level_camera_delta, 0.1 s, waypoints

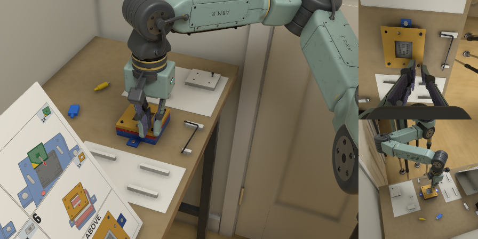R -44 547 627, 0 100 0, 96 0 -28, 13. Base. Camera 594, 2 64 76, 100 -3 0

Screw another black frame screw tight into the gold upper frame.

R506500501500390500500 B500501500
